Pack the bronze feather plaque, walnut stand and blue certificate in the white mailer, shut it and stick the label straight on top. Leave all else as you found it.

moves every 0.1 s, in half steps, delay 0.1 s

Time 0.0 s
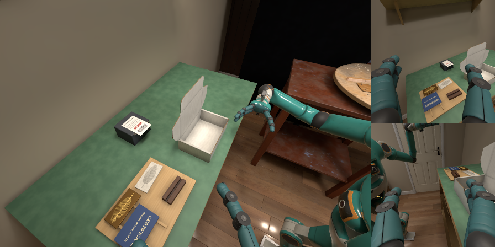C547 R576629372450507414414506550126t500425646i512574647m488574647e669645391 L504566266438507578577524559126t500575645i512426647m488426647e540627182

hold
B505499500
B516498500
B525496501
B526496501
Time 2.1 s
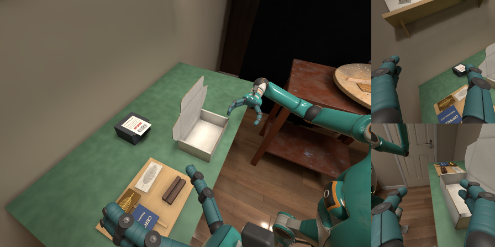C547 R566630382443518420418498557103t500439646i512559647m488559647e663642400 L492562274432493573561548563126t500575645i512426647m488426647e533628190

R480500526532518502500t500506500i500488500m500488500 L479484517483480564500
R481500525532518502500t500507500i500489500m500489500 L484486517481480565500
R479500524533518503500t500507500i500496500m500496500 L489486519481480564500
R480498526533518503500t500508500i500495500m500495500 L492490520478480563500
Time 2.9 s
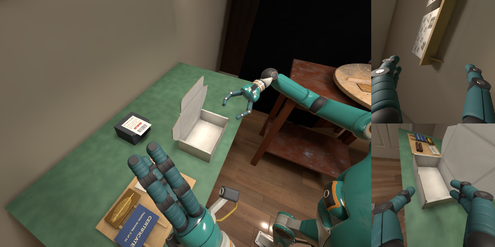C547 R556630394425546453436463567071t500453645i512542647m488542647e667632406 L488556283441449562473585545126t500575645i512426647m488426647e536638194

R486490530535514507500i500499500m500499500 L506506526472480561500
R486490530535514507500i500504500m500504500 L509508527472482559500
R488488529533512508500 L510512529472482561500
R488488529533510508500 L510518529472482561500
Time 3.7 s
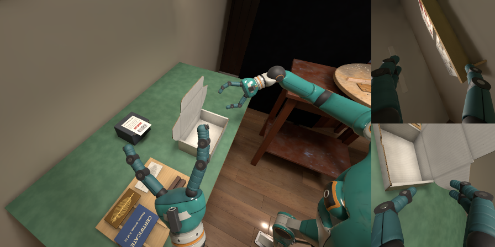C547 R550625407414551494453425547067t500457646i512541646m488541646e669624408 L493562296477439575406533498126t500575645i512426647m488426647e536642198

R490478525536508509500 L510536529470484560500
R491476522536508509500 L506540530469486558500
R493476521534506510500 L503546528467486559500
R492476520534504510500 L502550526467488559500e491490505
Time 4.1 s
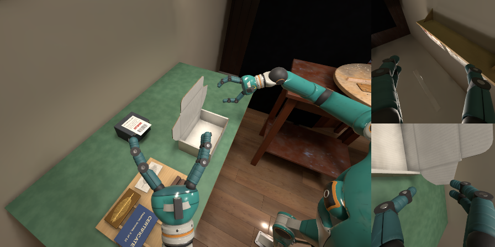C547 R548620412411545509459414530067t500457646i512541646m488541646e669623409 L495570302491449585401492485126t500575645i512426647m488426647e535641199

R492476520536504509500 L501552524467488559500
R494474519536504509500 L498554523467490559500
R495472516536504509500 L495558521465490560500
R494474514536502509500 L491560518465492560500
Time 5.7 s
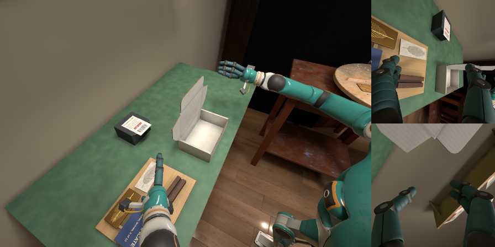C547 R543595421406492532482430431067t500457646i512541646m488541646e668625408 L477626306476555580531426560126t500575645i512426647m488426647e525613195

R496478493536496504500 L457542468450500548500
R495480491536496504500 L454538463447500547500
R497480490538496503500 L452536459446500545500
R497482490537496502500 L453536461448500544500
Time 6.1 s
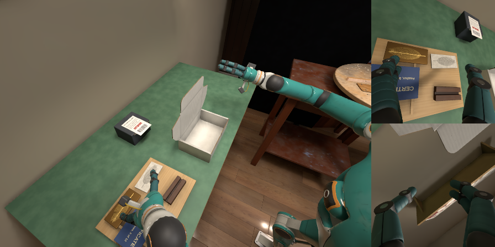C547 R542590419405481525487451414067t500457646i512541646m488541646e668624408 L467635298454569556551469580126t500575645i512426647m488426647e523607197

R497484490532494502500 L451540473458500537500
R497486490530494501500 L451544487469500527500
R498492492522496500500 L463540498483500515500
R499494494513498500500 L479526506494500505500
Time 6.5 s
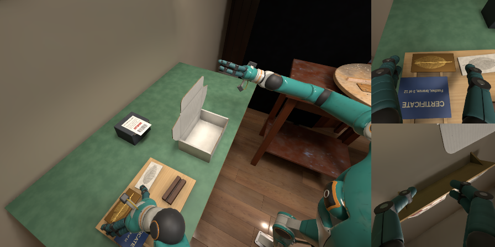C547 R542587417405476517490471405067t500457646i512541646m488541646e668623409 L457643293438569537554503584126t500575645i512426647m488426647e521609201

R501496497505500502500 L489512505
R500498500
R500502500500500500500
hold
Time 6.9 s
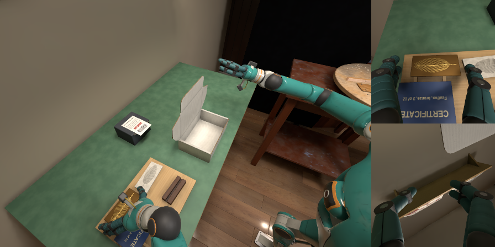C547 R541586416405474515491477403067t500457646i512541646m488541646e668623409 L454647294436568535554507584126t500575645i512426647m488426647e520611204

R500500500 L500500500t500498500i500501500m500501500
L496504504t500495502i500504502m500504502
L489510510t500498500i500502500m500502500
L486522512t500495501i500504501m500504501
L484528513t500490503i500508502m500508502
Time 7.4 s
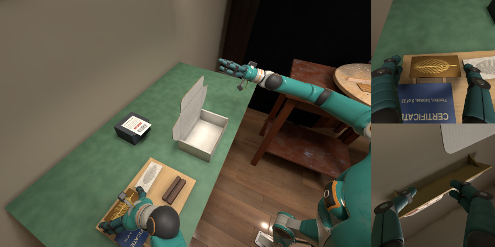C547 R541586416405474515491477403067t500457646i512541646m488541646e668623409 L453648294436568535554507584126t500572646i512428648m488428648e520612205

L488526508t500499500i500501500m500501500
L494520505t500504499i500497499m500497499
L496514500t500506497
Lt500505498
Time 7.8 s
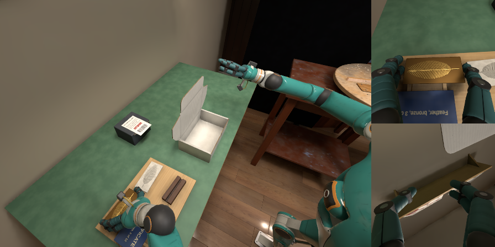C547 R541586416405474515491477403067t500457646i512541646m488541646e668623409 L450653297436568536554507584122t500570647i512431648m488431648e520616208

Li500499499m500499499
Lt500496499i500503499m500503499
Lt500487500i500511499m500511499
Lt500486501i500512500m500512500
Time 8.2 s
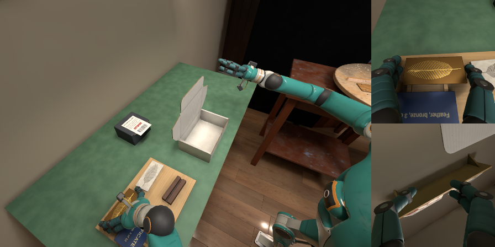C547 R541586416405474515491477403067t500457646i512541646m488541646e668623409 L450653296436568536554507584126t500574645i512429647m488429647e520616208

Lt500488501i500512500m500507500
Lt500500501i500500501m500503501
L499500498t500495503i500502501m500508502
Lt500488504i500506501m500514503
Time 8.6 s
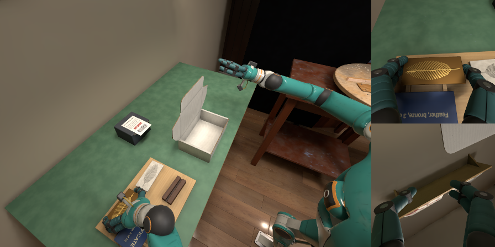C547 R542586416405474515491477403067t500457646i512541646m488541646e668623409 L450653297436568536554506584112t500567645i512442647m488434645e520616208

Lt500482504i500511501m500516503
hold
Lt500481502i500508500m500519502
Lm500521503
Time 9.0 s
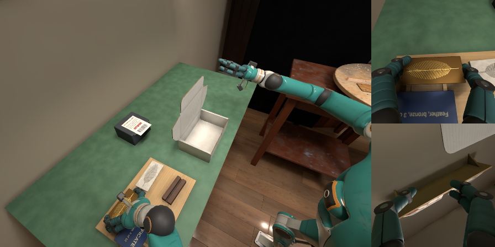C547 R542586416405474515491477403067t500457646i512541646m488541646e668623409 L450653297436568536554506584107t500566646i512449648m488434646e520616208

Lm500522503
Li500501500m500523503
L500498500
R499500498504500500500 L502488499
R498498496509498500500 L506472499
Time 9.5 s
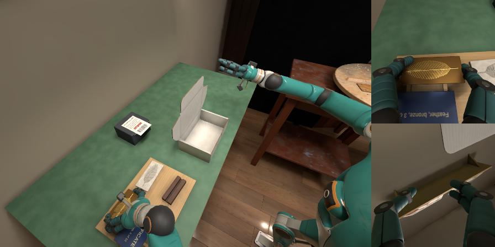C547 R541586416405474515491477403067t500457646i512541646m488541646e668623409 L450653297436568536554507584104t500564646i512454648m488433646e520616208

R499496494515498499500 L521448510t500485502i500501500
R500492491524496499500 L540438522
R500492491531496500500 L565448539
R499494489533496499500 L581466553
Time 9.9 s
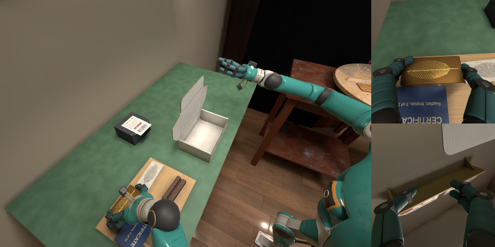C547 R541585415404473510493488401067t500457646i512541646m488541646e668621409 L455645298436568535554507584104t500564646i512454648m488433646e519612208

R498496487533494499500 L587478561500498500500
R498496487535494498500 L588478563
R498498487534496496500 L588478563
R500498487534496496500 L586480564
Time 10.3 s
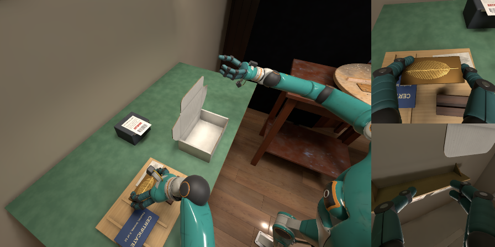C547 R541584412404473499497514401067t500457646i512541646m488541646e669619410 L473639311436568535553507584103t500564646i512454648m488433646e517614217

R498502487534494496500 L582484569
R499502489534494496500 L579484572500498500500
R499504489536494495500 L575486578
R499506489535496494500 L571488583e502482597
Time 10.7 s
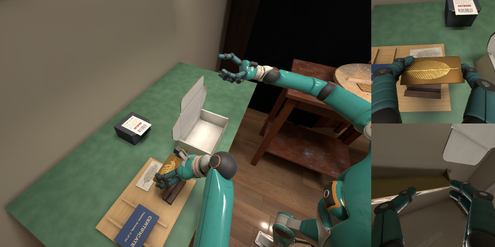C547 R540584409403477489501539408067t500457646i512541646m488541646e669615411 L491635325435568534553507585103t500564646i512454648m488433646e515617234

R500506491535496494500 L566490587501500497500e503454595
R500506491533496495500 L560490588m500525503e507444593
R501510493532496493500 L561494590e516448595
R500510496534496492500 L561494590e525454595
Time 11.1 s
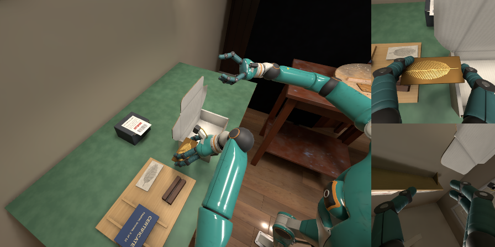C547 R540586407403485481506561421067t500457646i512541646m488541646e669609412 L505633344435568534552507585104t500564646i512454648m488433646e516609256

R501510497534496492500 L559490591500502500500e533452593
R501514497534498492500 L558494589e543470590
R501510497532498493500 L556492584e549482585
R501510497528498493500 L550496573
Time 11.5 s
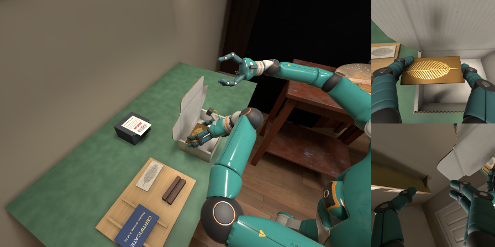C547 R540589406403496476512579440067t500457646i512541646m488541646e670603413 L518632364435568534552507585104t500564646i512454648m488433646e523601277

R500508500518498495500 L536496554
R500502500512500496500 L523496533
R499502498505500497500 L510496515
hold
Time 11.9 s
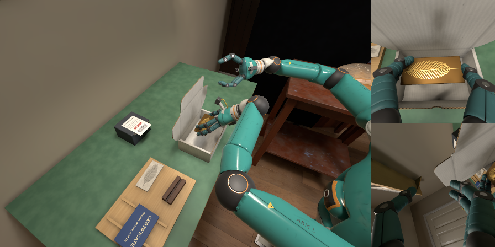C547 R540591406403504474516587453067t500457646i512541646m488541646e670599413 L526632377435568534553507585104t500564646i512454648m488433646e532599289

hold
hold
R501502502504500498500 L496508502
R501504502508500498500 L491520505
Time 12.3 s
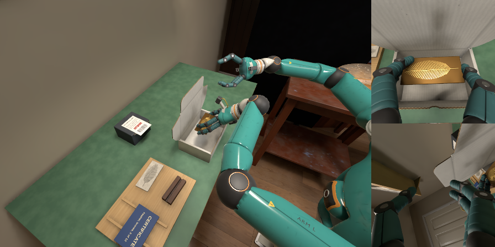C547 R540591405403504474516587453067t500457646i512541646m488541646e670599413 L526632377436568535553507585104t500564646i512454648m488433646e532599289

R501508502516500496500 L484540508
R501512502521500494500 L478554513
R501512502525498492500 L474564515
R502512504525498492500 L476560514
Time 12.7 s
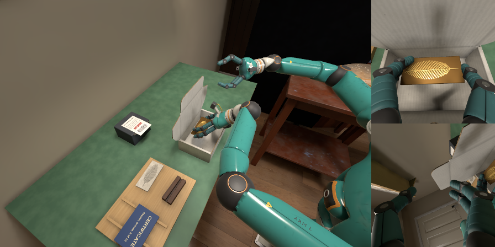C547 R540592406404510475519591463067t500457646i512541646m488541646e670596413 L522640379436568534553507585104t500564646i512454648m488433646e533603289

R502508504520500495500 L484552508
R503504501512500496500 L493540504t500486501m500526503
R502502499 L496530502
L498524501t500489502m500520503
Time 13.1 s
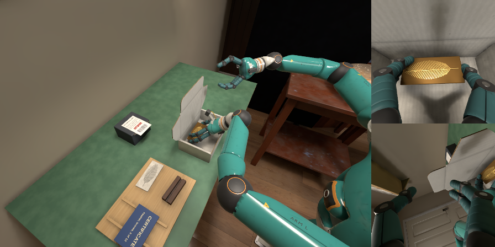C547 R540594407405518476523594477067t500457646i512541646m488541646e670593413 L518653382436568534553507585104t500564645i512454648m488433646e534609290

Lt500496501m500506501
L500504500t500500501i500499500m500499500
Lt500501501i500497500m500497500
Lt500502500i500496500m500496500
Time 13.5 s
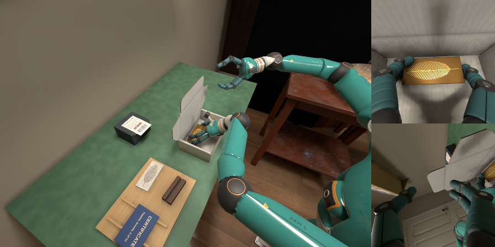C547 R540595406405518476523594477067t500457646i512541646m488541646e670593413 L518655382435568535553507585106t500566646i512454648m488432645e534611290

Lt500504500i500495500m500495500
Lt500510499i500479499m500494500
Lt500507500i500477500m500497501
Lt500504500i500482499
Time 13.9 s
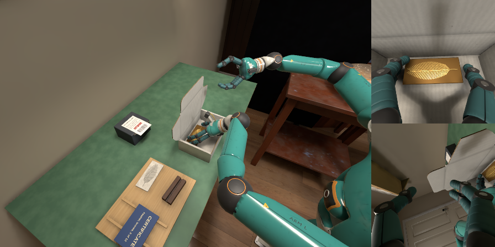C547 R540595406405518476523594477067t500457646i512541646m488541646e670593413 L518655382436568535553507585124t500574645i512440648m488425645e534611290

Li500491499m500501501
Li500497499
hold
hold
R500502500504500498500 L505486497
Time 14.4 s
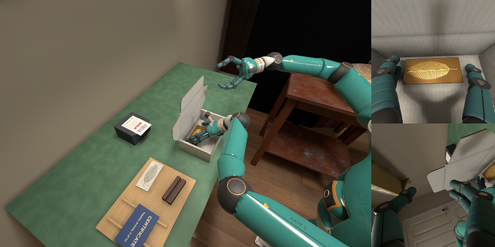C547 R540595406405518476523594477067t500457646i512541646m488541646e670593413 L518655382436568535553507585126t500575645i512426647m488426646e534611290

R501504502510500497500 L511470495
R501508506518500495500 L517446489500498500500
R503512510525502492500 L525426483t500496500i500504500m500505500
R504516512530502489500 L522416464499500498500t500495500i500505500
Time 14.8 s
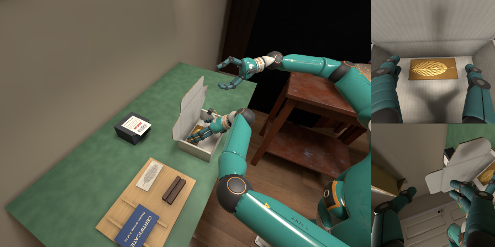C547 R540596407405521477525595484067t500457646i512541646m488541646e670591412 L520649380435568534552507585126t500575645i512426647m488426646e533608289

R504518512532502488500 L510420444497502495500t500495500m500505500
R503518514532502488500 L485448422495504494500t500498501m500502501
R504518516534502487500 L467476407494504492500t500492503i500505502m500506502
R505520518533504486500 L457496401492504488500t500499500i500501500m500502500
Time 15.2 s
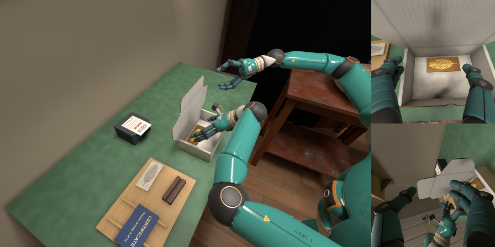C547 R541600411407535486534594509067t500457646i512541646m488541646e670586412 L521633366438571534554507584121t500570646i512432647m488432647e526600281

R505518520534504487500 L452500401492504488500t500494501i500505501m500506501e453504403
R505518520534504487500 L452502401492504488500t500489502i500509502m500509502e461504401
R505518520532504488500 L452502401492504488500t500503499i500498499m500497499
R505516520530504489500 L452500401493504490500
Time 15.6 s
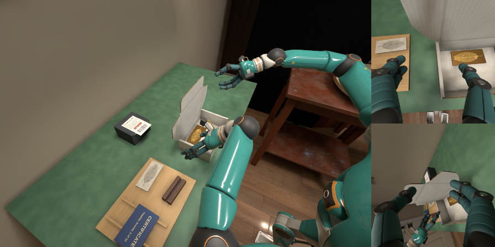C547 R543605415411546499543585530067t500457646i512541646m488541646e669583412 L512633345446578532558506581104t500560648i512438649m488439649e516600260

R505518518526504489500 L454504400493504490500t500508497m500493498
R502510513519502493500 L454510404493504490500
R501506506513502494500 L454522409494504492500
L460540421496502496500
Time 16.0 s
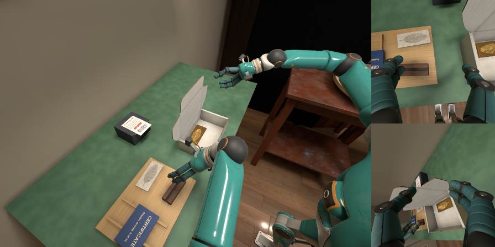C547 R544608419414550508549576543067t500457646i512541646m488541646e668582412 L503634326452582530560506579119t500568646i512433647m488433647e512598236

R500502500 L468552436
L478546457
L486530476
L493514490
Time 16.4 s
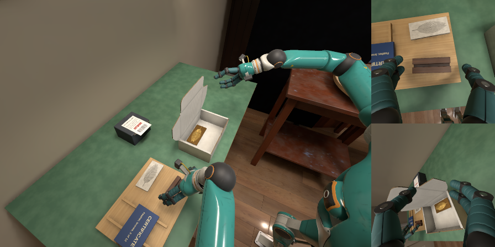C547 R544608419415552510550574544067t500457646i512541646m488541646e668582412 L496644311454584529561506579119t500569645i512433647m488433647e514600220

hold
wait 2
L498508501
L495518503
L491528505
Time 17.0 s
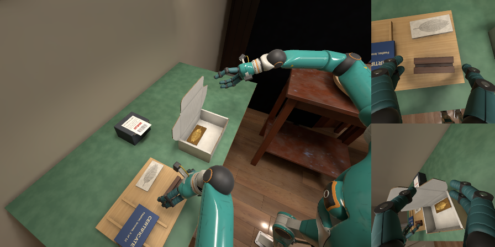C547 R544608419415552510550574544067t500457646i512541646m488541646e668582412 L495646310454584529561506579119t500569645i512433647m488433647e514601219

L487534506
L489530505
L493522504
hold
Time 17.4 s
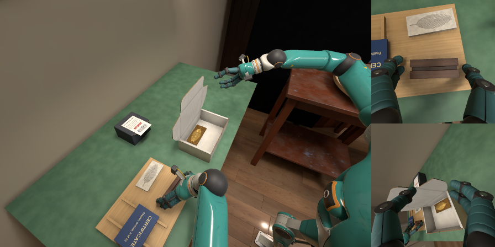C547 R544608419415552510551574544067t500457646i512541646m488541646e668582412 L493653311454584529561506579119t500569645i512433647m488433647e514604220

L500504500
hold
Lt500494500i500504500m500504500
Lt500486500i500511500m500511500
Li500511500m500511500
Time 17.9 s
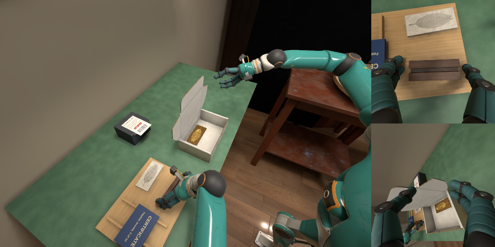C547 R544608419415552510550574544067t500457646i512541646m488541646e668582412 L492653312454584530561506579118t500568645i512434647m488433647e514605219

Li500511500m500511500
Lt500493501i500511500m500511500
Lt500503501i500499500m500505500
Lt500499502i500502501m500502501
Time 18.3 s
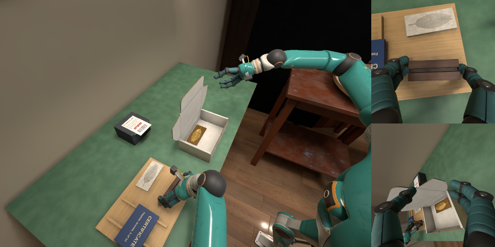C547 R544608419415552510550574544067t500457646i512541646m488541646e668582412 L492653312454584530561506579097t500559645i512444647m488445647e514605219

Lt500491502i500506501m500505501
Lt500484502i500513501m500510501
Lt500485501i500511500
Lt500483500i500514500m500514500
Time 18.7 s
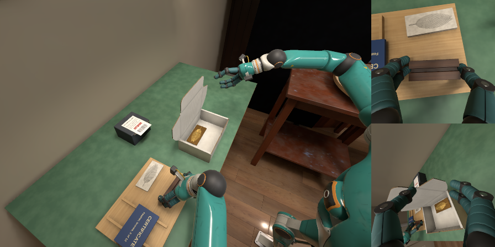C547 R544608419415552510550574544067t500457646i512541646m488541646e668582412 L492653312454584530561506579095t500558646i512447647m488446647e514605219

Lt500483500
hold
L500502500
L502492499
L504476498
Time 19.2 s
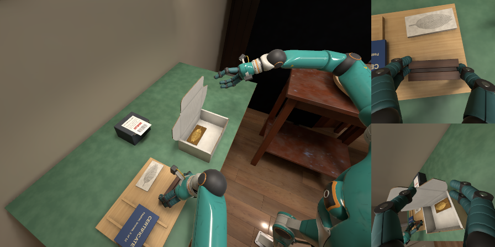C547 R544608419415552510550574544067t500457646i512541646m488541646e668582412 L492653312454584529561507579092t500557646i512450647m488446647e514605220

L513448507500498500500i500504500m500517500
L522426521500494500500
L536426545499490498500t500483499i500510499m500519499
L545438567499488498500e491478594
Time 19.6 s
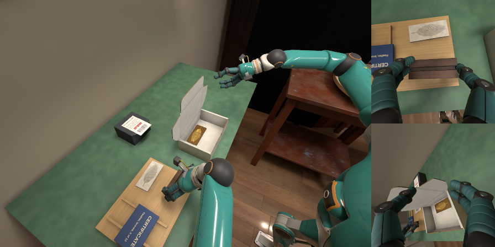C547 R544608419415552510550574544067t500457646i512541646m488541646e668582412 L496641315453584528559507581087t500555646i512457647m488445647e513601223

L553458583500492500500
L557478590500496500500
L558490592
L558494592
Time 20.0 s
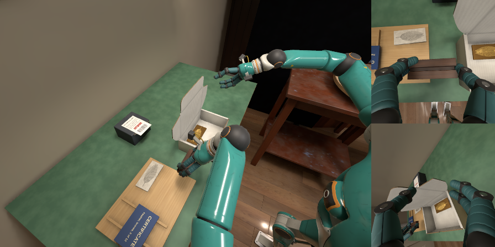C547 R544608419415552510551574544067t500457646i512541646m488541646e668582412 L506634330452584525555506583082t500553645i512463646m488444646e513598245

L558494592
L558494592
L558494592
L559496591t500487500
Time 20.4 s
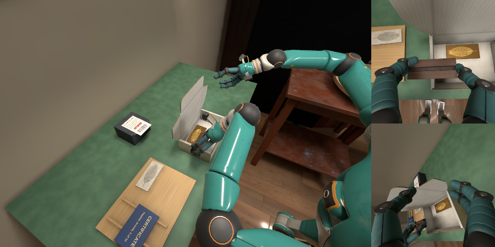C547 R544608419415552510551574544067t500457646i512541646m488541646e668582412 L520632353452584525554507584082t500553645i512463646m488444646e519598268

L557496586
L549496576
L534496554
L522496534
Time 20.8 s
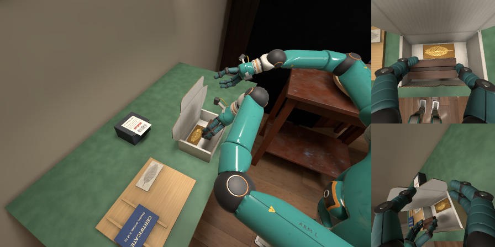C547 R544608419415552510551574544067t500457646i512541646m488541646e668582412 L531631371452584525555507584082t500553645i512463646m488444646e530595286

L510498515
hold
hold
hold
L498510501
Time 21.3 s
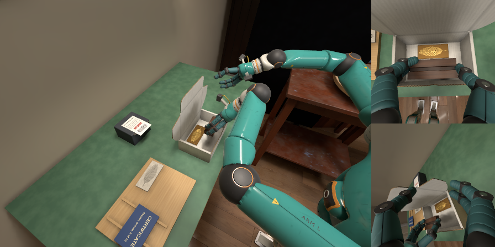C547 R544608419415552510550574544067t500457646i512541646m488541646e668582412 L533631374452584525555507584082t500553645i512463646m488444646e533595291

L496524502
L493544504
L491560505
L491568505
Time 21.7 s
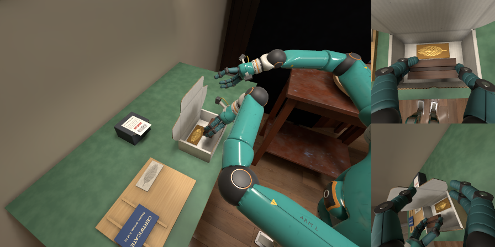C547 R544608419415552510550574544067t500457646i512541646m488541646e668582412 L532636374452584525555507583082t500553645i512463646m488444646e533597290

L491566505
L493556504
L496544502
L498530501
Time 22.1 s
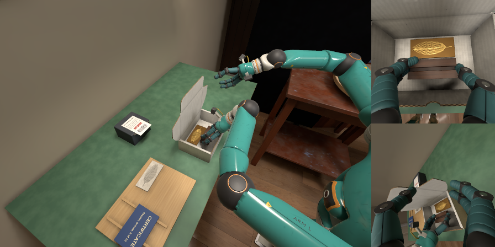C547 R544608419415552510551574544067t500457646i512541646m488541646e668582412 L530650375452584525555507584082t500553645i512463646m488444646e533605290

L498524501t500490501m500516501
L500514500t500497500i500501500m500506500
Lt500501500i500499500m500499500
Lt500502500i500498500m500498500
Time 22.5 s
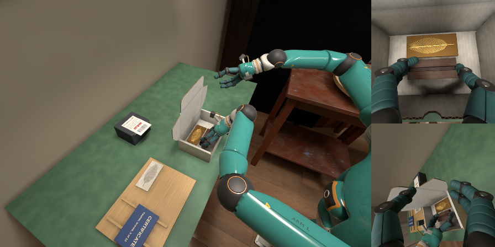C547 R544608419415552510550574544067t500457646i512541646m488541646e668582412 L530654375451584525555507584083t500554645i512463646m488444646e534607290

Lt500503500i500496501m500497501
Lt500504500i500494501m500496500
Lt500510500i500479501m500490500
Lt500512500i500462499m500489501
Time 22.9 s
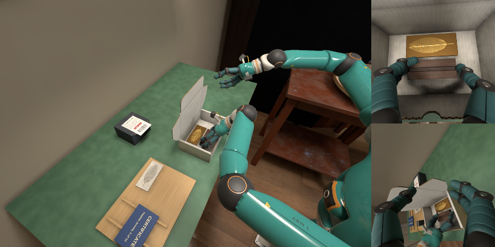C547 R544608419415552510550574544067t500457646i512541646m488541646e668582412 L530654375451583525555507583089t500557645i512462645m488440646e534607290

Li500460497
Lt500506500i500472495m500497500
Li500498500m500502500
Lt500501500i500508503m500503500
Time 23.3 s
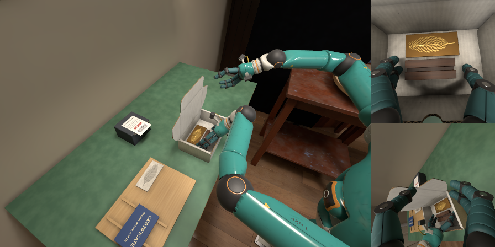C547 R544609419415552510551574544067t500457646i512541646m488541646e668582412 L530655375452584525555507583126t500569645i512423644m488429647e533607290

Lt500499500i500510503
Lm500501500
hold
hold
